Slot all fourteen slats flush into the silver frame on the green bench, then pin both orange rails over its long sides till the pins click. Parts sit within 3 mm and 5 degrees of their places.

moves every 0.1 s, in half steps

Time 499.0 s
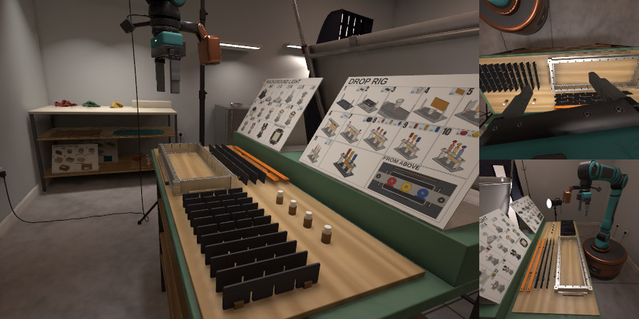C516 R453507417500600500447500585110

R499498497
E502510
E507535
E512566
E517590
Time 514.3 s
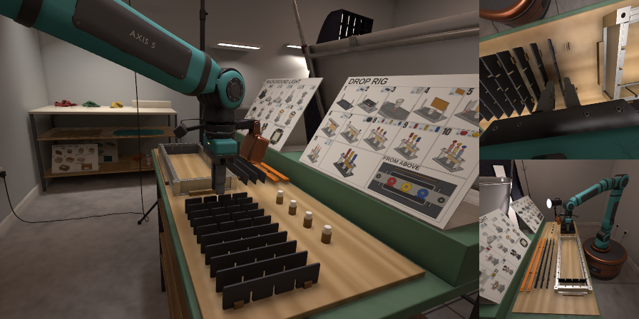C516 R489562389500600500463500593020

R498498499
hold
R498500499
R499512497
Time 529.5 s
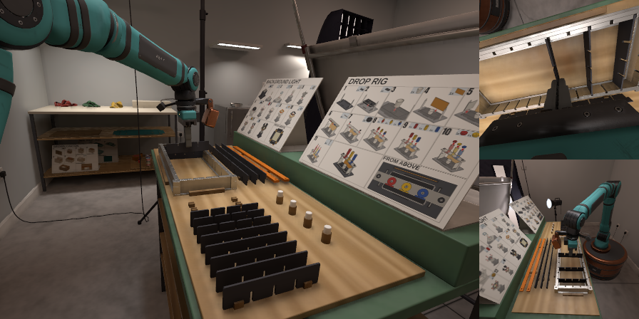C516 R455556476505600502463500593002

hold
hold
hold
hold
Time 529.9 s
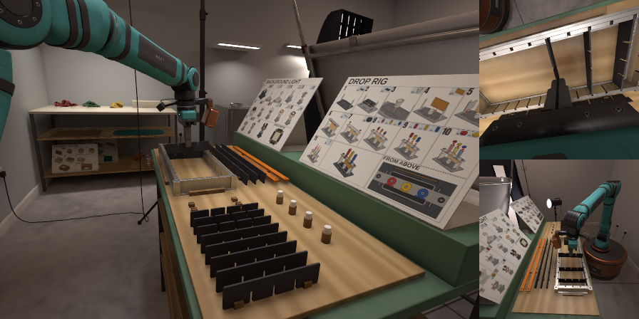C516 R455556476505600502463500593002

hold
R500496496
hold
hold
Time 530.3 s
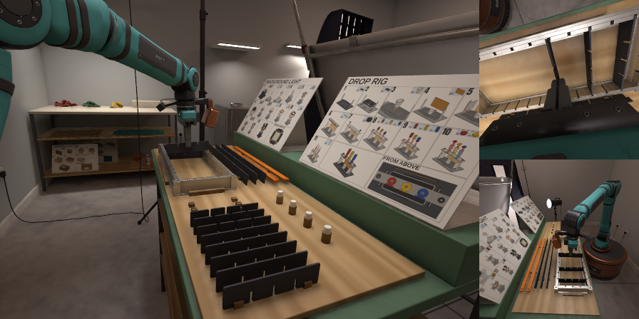C516 R455556476505600502463500593002

hold
R501500498
R501504498
R499508497501500498500
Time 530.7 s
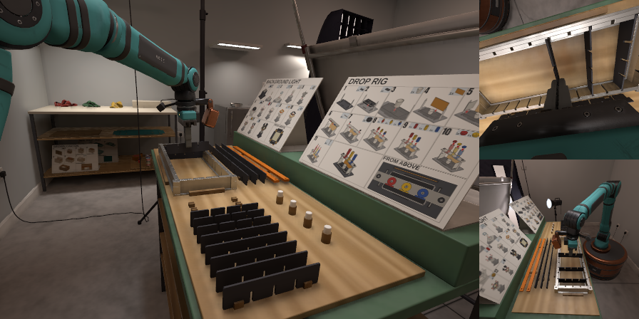C516 R455556476505600502463500593002

R499510497
R495506496
R495502496500500500500
R495502496499500504500
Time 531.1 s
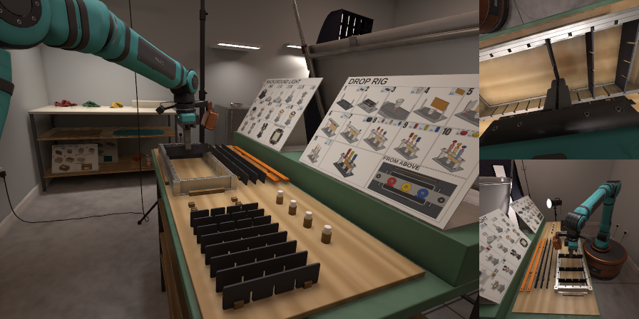C516 R454558476505600502463500593002

R499504497497500507500
R501510498496500509500
R503514499
R501518498499500504500
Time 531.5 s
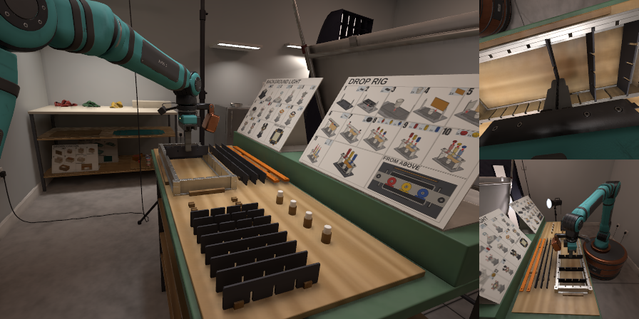C516 R455560476501600500463500593002

R501520498
R499522497
R499524497
R499522497
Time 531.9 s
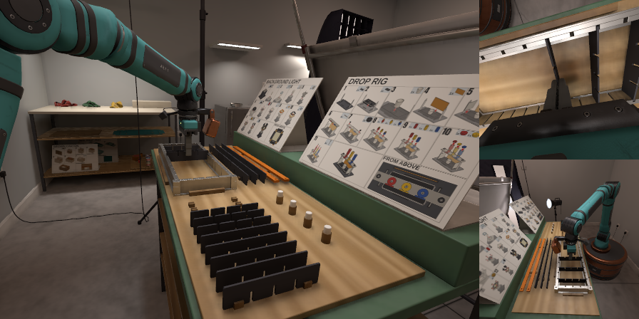C516 R455565476500600500463500593002

R499518497
R501510498
hold
hold
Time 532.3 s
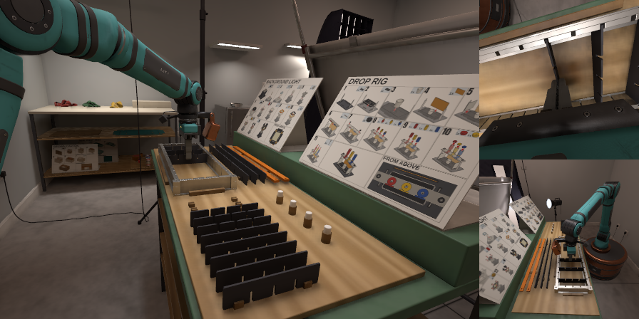C516 R455567476500600500463500593002

R499500497500500500518
hold
hold
hold
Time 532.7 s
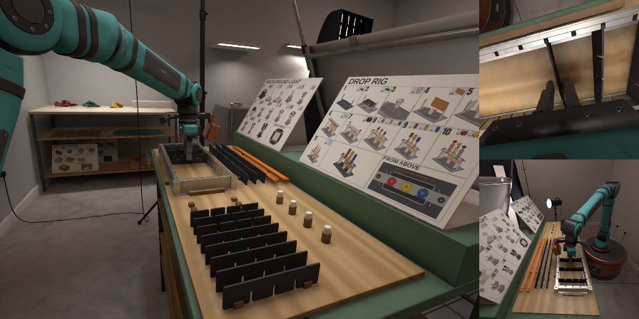C516 R455568476500600500463500593020

hold
hold
hold
R501468496
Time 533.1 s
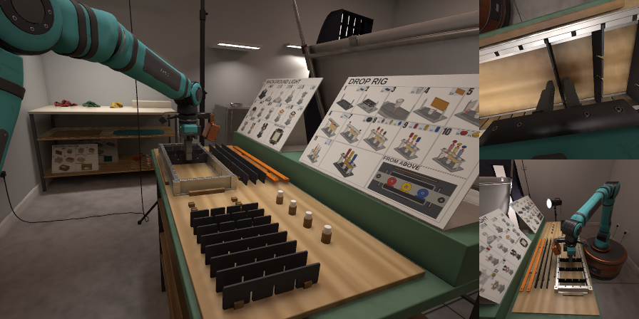C516 R455568476500600500463500593020

R504442489
R516432455
R531448417
R542468388
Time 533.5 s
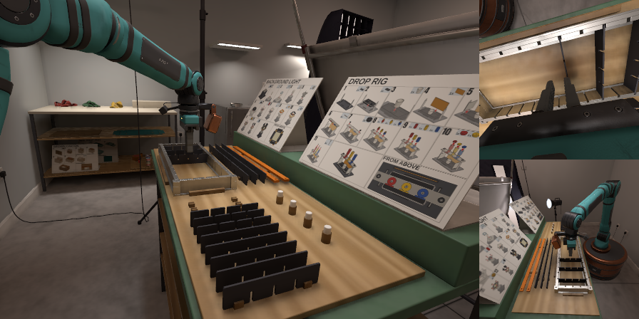C516 R457558469500600500463500593020

R547484377
R548494375
R547496377
R549496377
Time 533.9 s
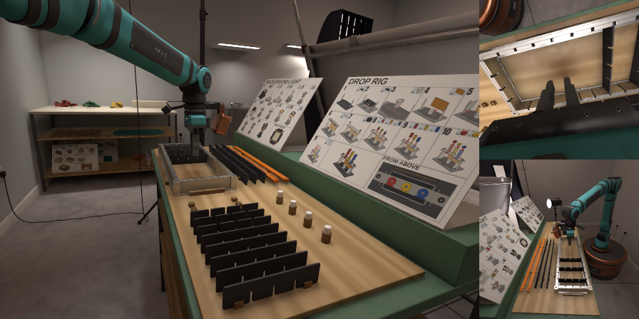C516 R466557447500600501463499593020

R548496375
R548498375
R548498375
R549498375
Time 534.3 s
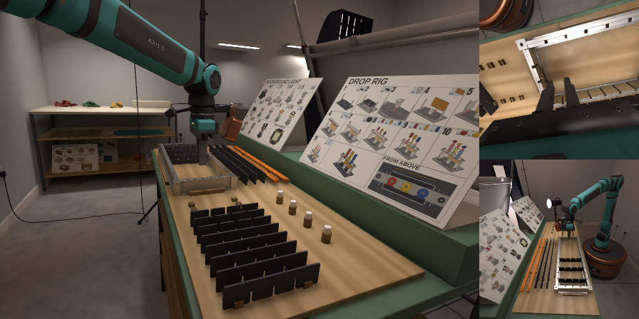C516 R475557424500600501463499593020

R549496375
R548496375
R547498375
R548500375
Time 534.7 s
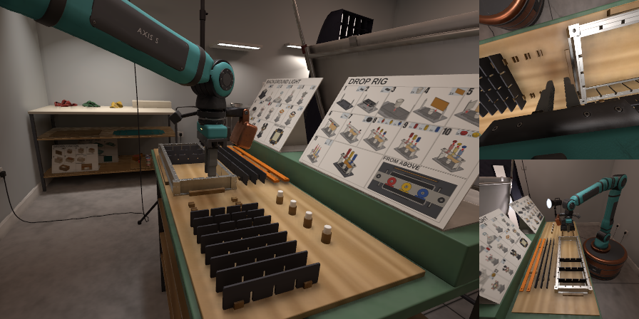C516 R484557402500600501463499593020

R549502377
R545506387
R540514400
R529522427
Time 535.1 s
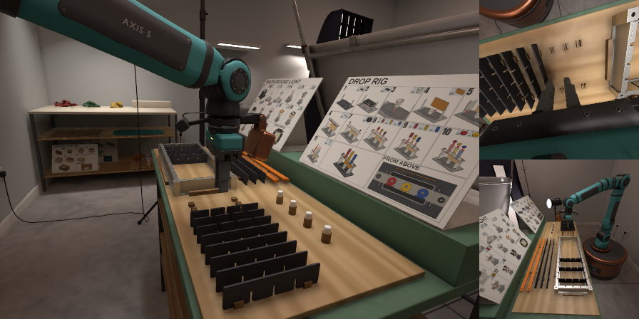C516 R492558381500600501463499593020

R518526454
R509518478
hold
R499498497
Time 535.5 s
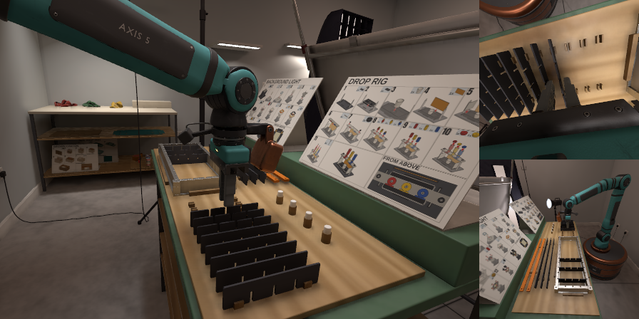C516 R495562375500600500463500593020

R498498499
hold
hold
hold
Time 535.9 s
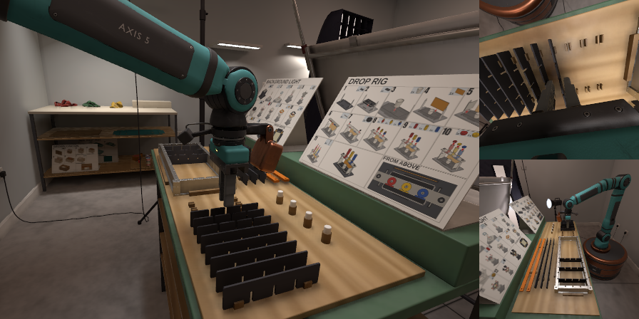C516 R495562375500600500463500593020

hold
R497498501
hold
hold
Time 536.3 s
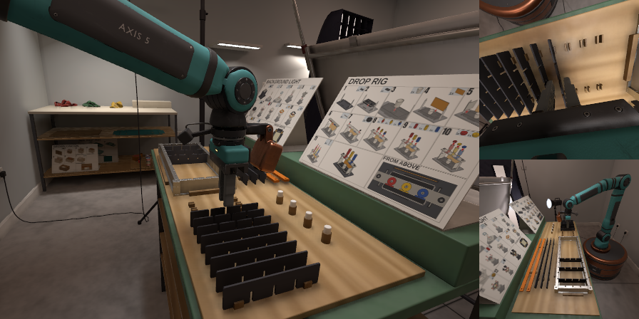C516 R494562375500600500463500593020

hold
R501512498
R501524498
R500532500
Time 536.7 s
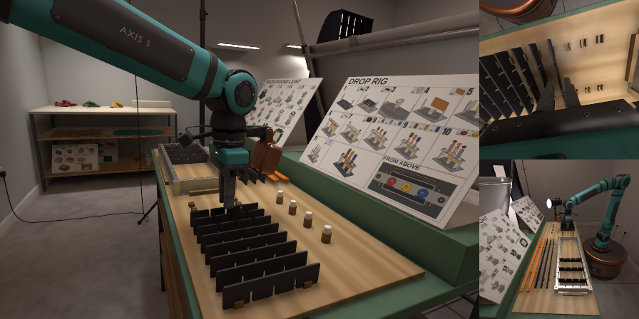C516 R495564375500600500463500593020

R498528499
R498518499
hold
hold
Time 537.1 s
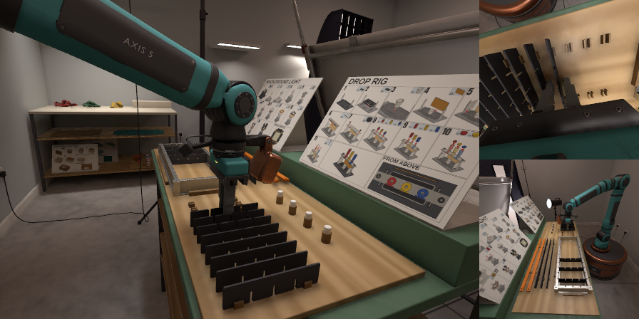C516 R495568375500600500463500593020

R499498497500500500480
hold
hold
hold
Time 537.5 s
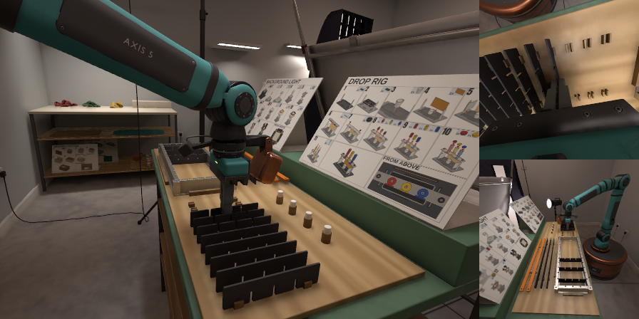C516 R495568375500600500463500593002

hold
hold
R498470499
R497442503
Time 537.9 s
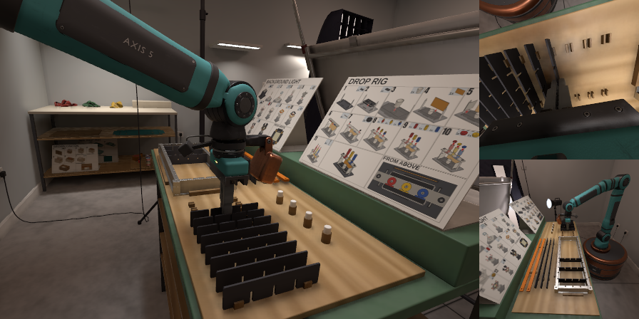C516 R495567375500600500463500593002

R489416523
R478414549501500498500
R467434584
R459462604
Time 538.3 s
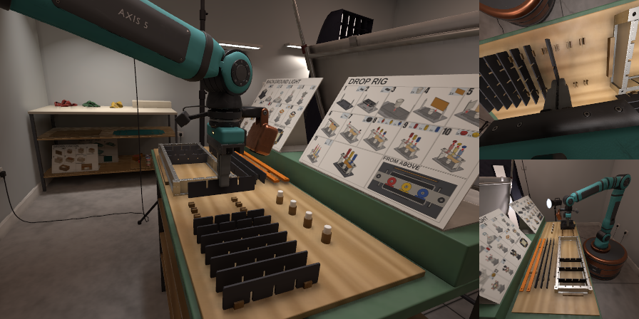C516 R491553383501600500463500593002

R454486617
R452496621503500499500
R450498620
R450498620
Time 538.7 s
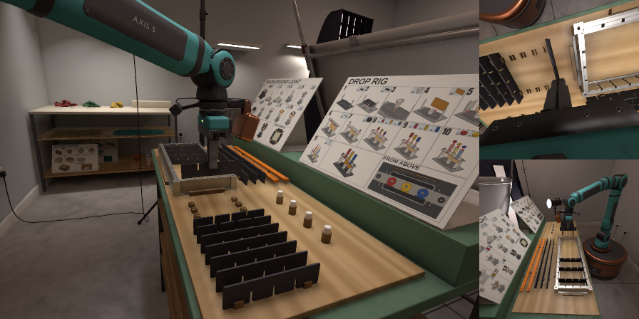C516 R483551405502600500463500593002

R450500620503500499500
R450500620
R450498620501500498500
R453498619501500498500
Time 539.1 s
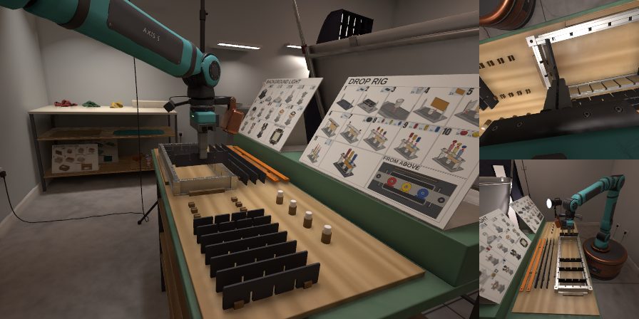C516 R474551427503600501463500593002

R453500619503500499500
R453502617503500499500
R454506609503500499500
R460512596
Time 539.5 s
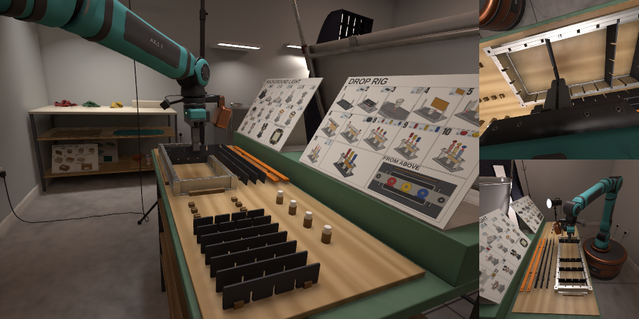C516 R466552449504600501463501593002

R470518570503500499500
R482520545
R492514520
hold
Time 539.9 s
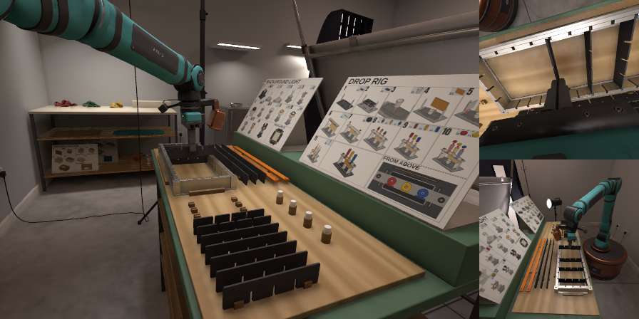C516 R462556459505600502463500593002

hold
hold
R499498497
hold
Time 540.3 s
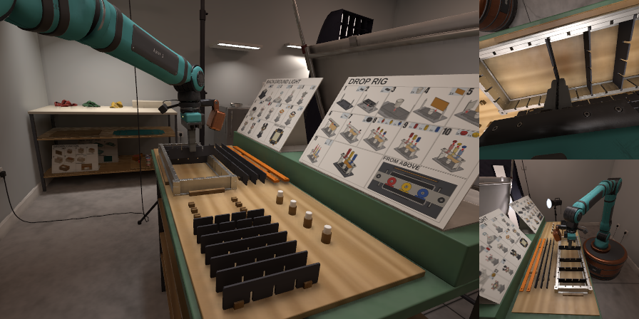C516 R461556459505600502463500593002

R500498496
hold
hold
hold
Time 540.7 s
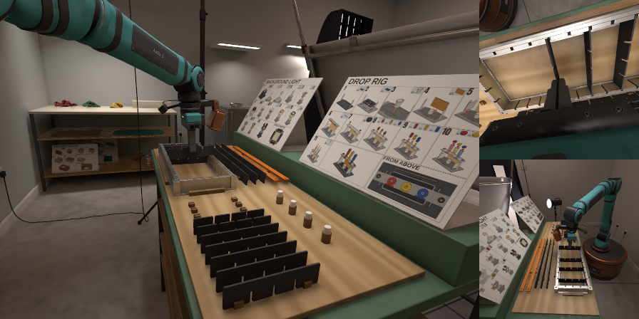C516 R461556459505600502463500593002

R499500497
R499504497
R499508497
R499510497
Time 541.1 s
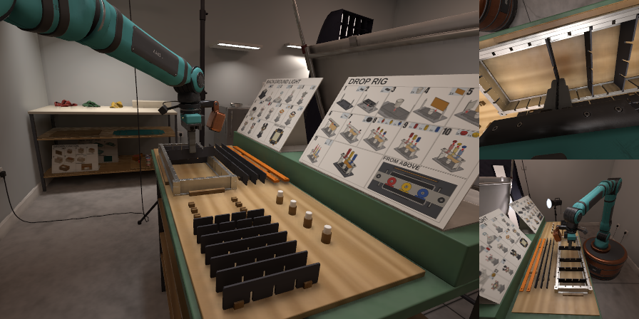C516 R461557459505600502463500593002

R497506497
R493504495
R495502496499500504500
R499504497497500507500
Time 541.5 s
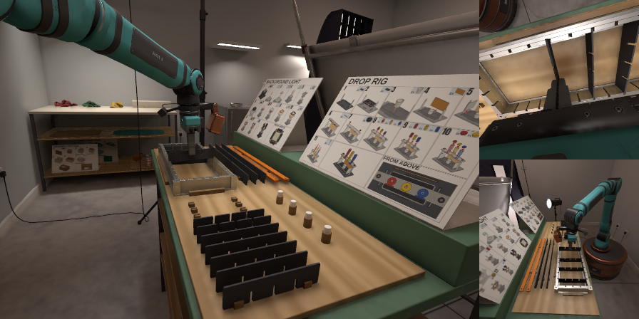C516 R461559459504600502463500593002

R501510498496500509500
R501514498
R501518498
R501520498
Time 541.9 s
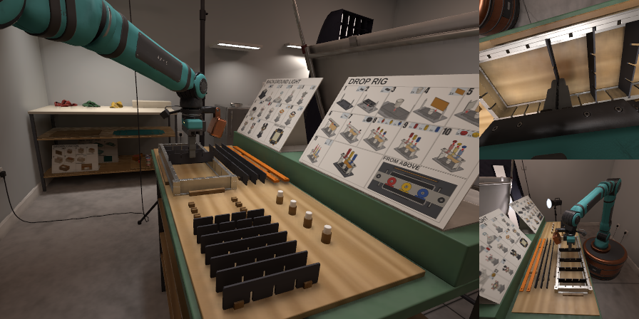C516 R461561459500600500463500593002

R501522498
R499524497
R499522497
R499518497
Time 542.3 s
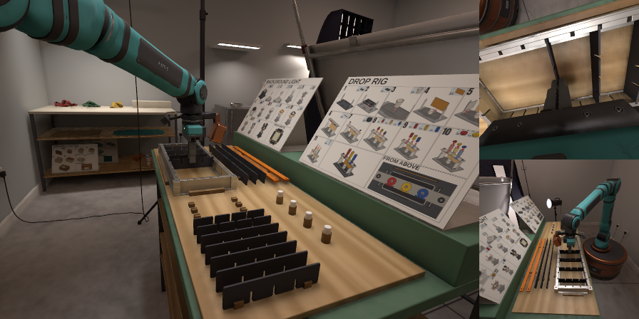C516 R461566459500600500463500593002

hold
hold
R499502497500500500518
hold
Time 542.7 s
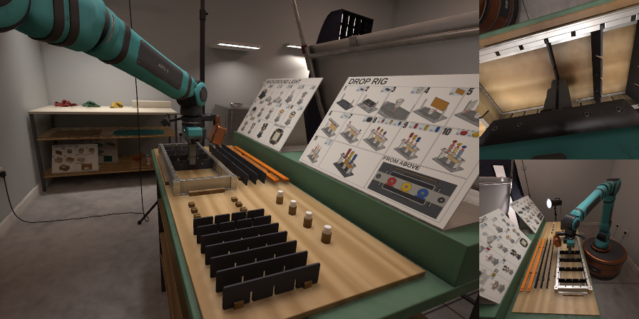C516 R461567459500600500463500593008

hold
hold
hold
hold
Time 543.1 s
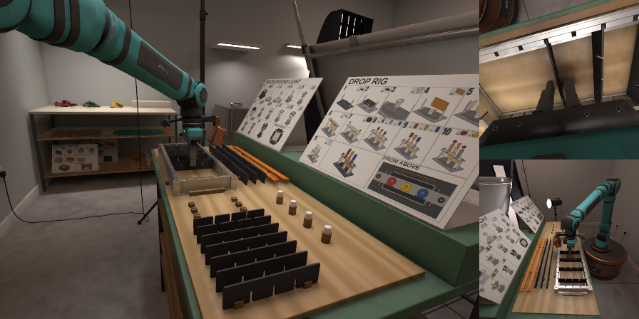C516 R461568459500600500463500593020

hold
hold
R501496498
R501494498
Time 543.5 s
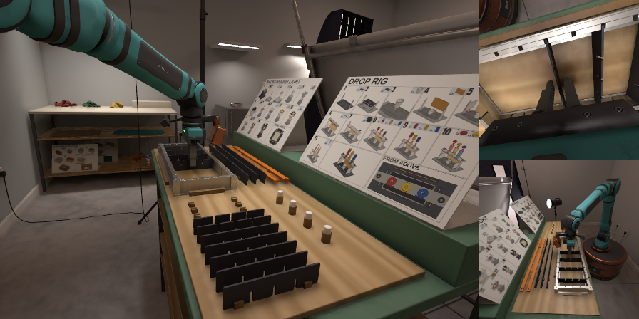C516 R461568459500600500463500593020

hold
hold
hold
R499472497
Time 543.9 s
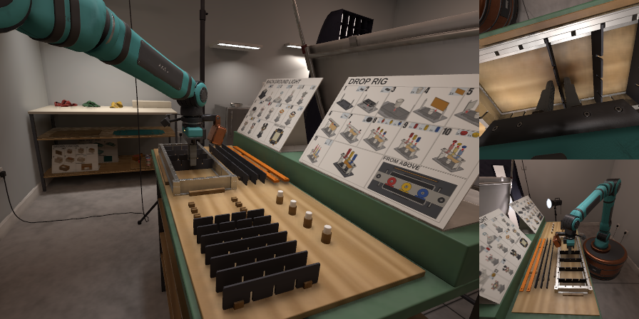C516 R461567459500600500463500593020

R502448490
R513436462
R527446427
R539464402
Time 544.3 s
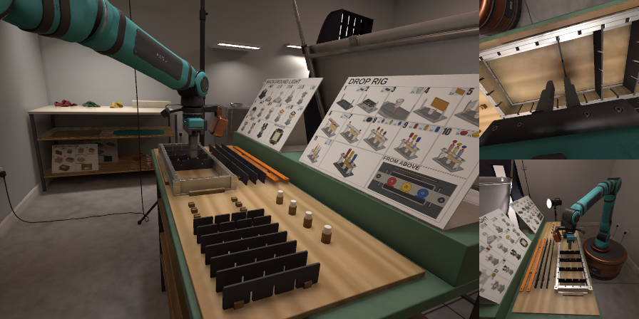C516 R463560456500600500463500593020

R543480388
R543492386
R543498386
R543498386
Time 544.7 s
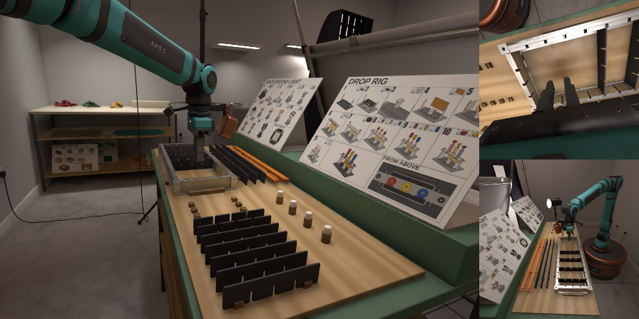C516 R471556433500600500463500593020

R544498384
R544496384
R546498385
R546498385
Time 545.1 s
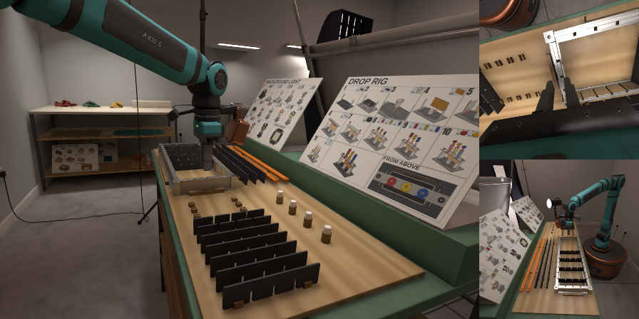C516 R480556412500600500463500593020

R546498385
R544496384
R543498386
R543500386
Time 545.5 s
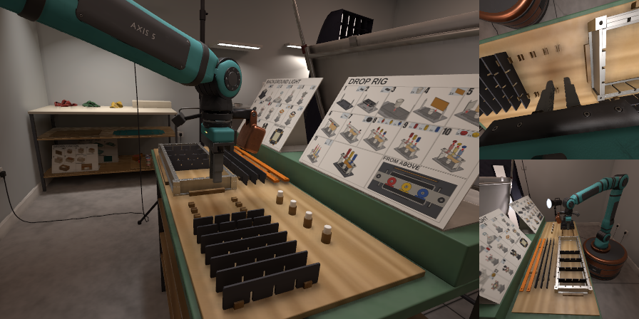C516 R488556392500600501463499593020

R542504388
R541508398
R535514411
R525520437
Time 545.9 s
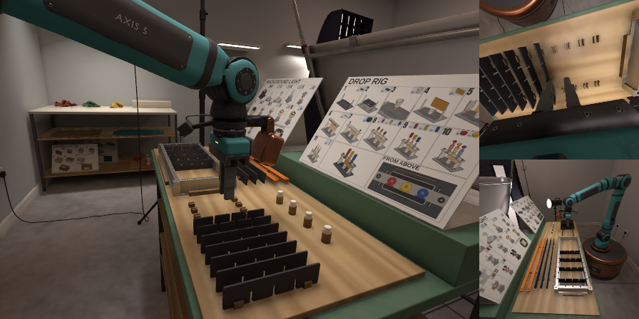C516 R495558373500600501463499593020

R514524460
R506518481
hold
hold
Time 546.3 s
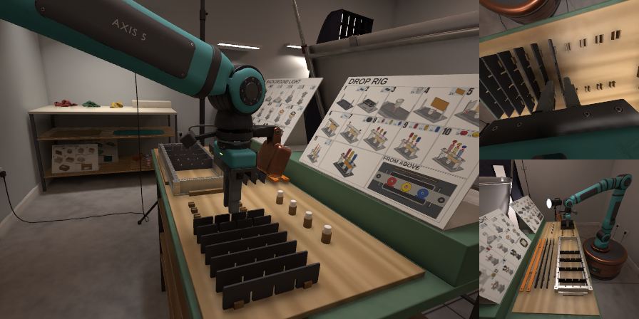C516 R498562367500600500463500593020

hold
hold
hold
R499498502
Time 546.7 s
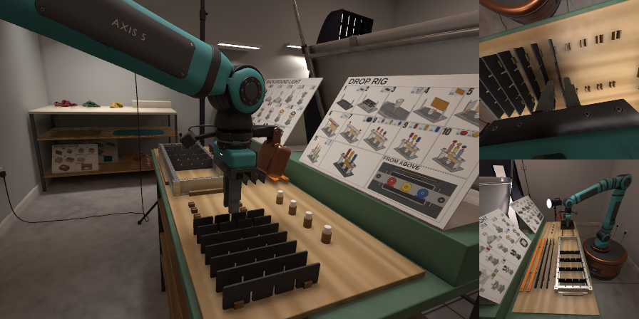C516 R497562368500600500463500593020

hold
hold
hold
R498512499
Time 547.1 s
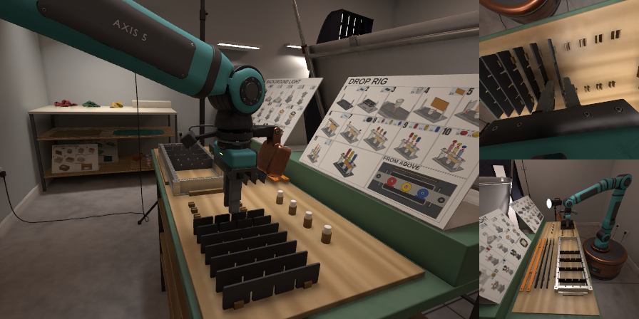C516 R498562368500600500463500593020

R498526499
R498534499
R498528499
R498516499
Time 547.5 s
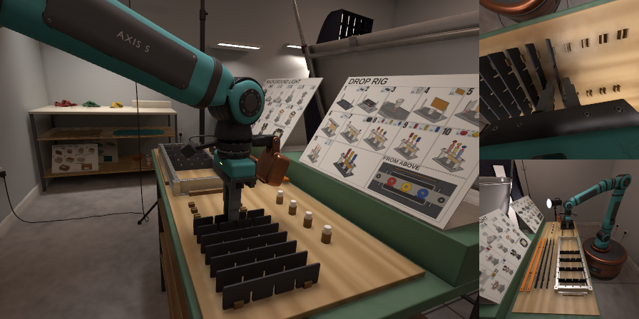C516 R498567368500600500463500593020

hold
R499500497
R499498497500500500480
hold
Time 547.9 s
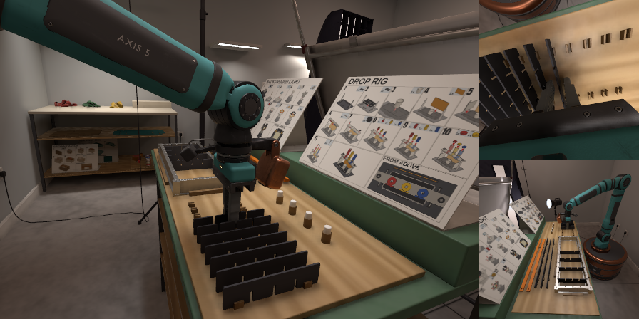C516 R497568368500600500463500593014

hold
hold
hold
hold
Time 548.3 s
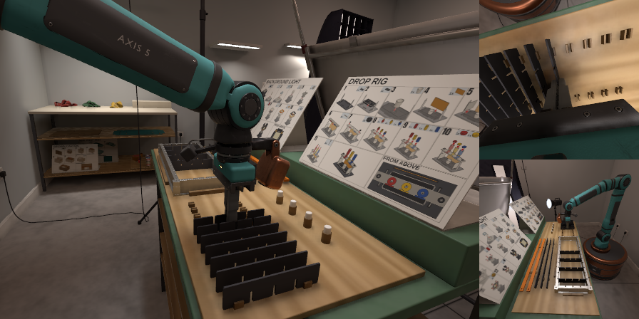C516 R497568368500600500463500593002

R498470499
R497440503
R488416525
R479414554
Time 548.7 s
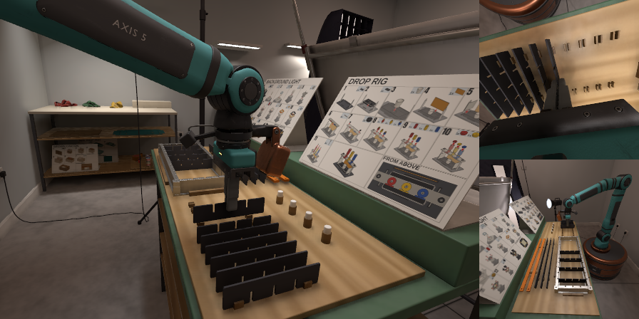C516 R497560369500600500463500593002

R466436585501500498500
R458464606
R451486618503500499500
R451494623503500499500
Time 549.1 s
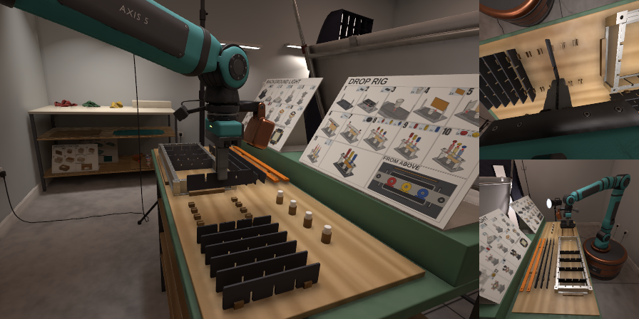C516 R490551387501600500463501593002

R449498622
R449498622503500499500
R449500622503500499500
R451500623503500497500
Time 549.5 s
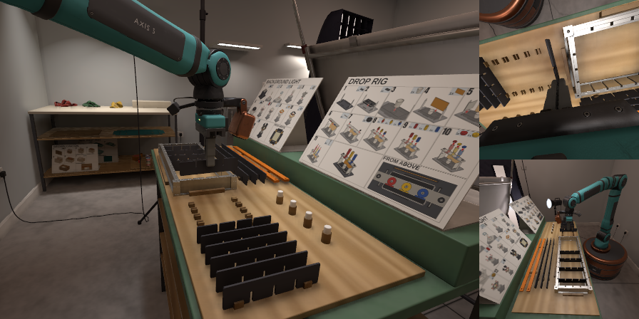C516 R481551409503600500463501593002

R451500623
R452502621
R454506611503500499500
R459512598
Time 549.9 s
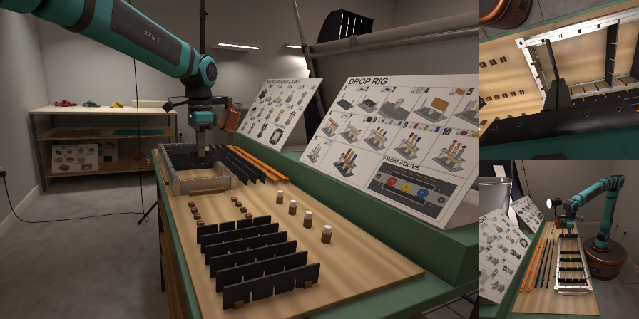C516 R473552429504600501463501593002

R469518572
R481522546
R491516522
hold
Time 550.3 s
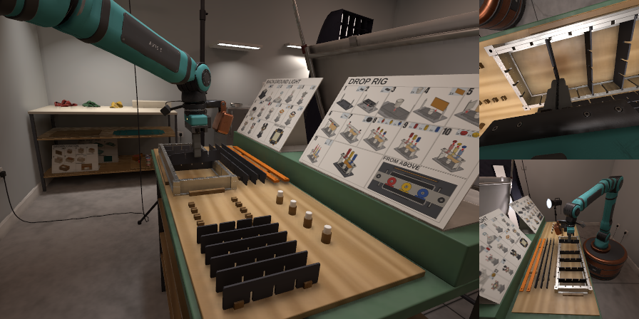C516 R468556442504600502463500593002

hold
hold
hold
hold
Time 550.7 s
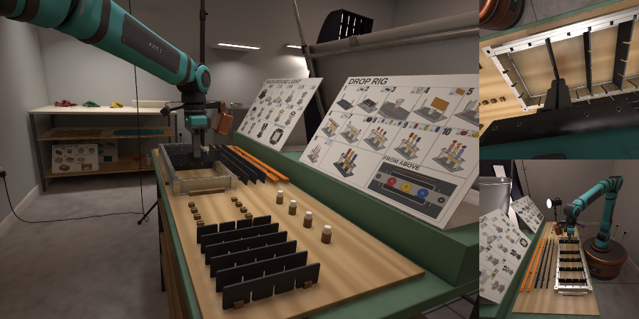C516 R468556443504600502463500593002

hold
R500496496
hold
hold
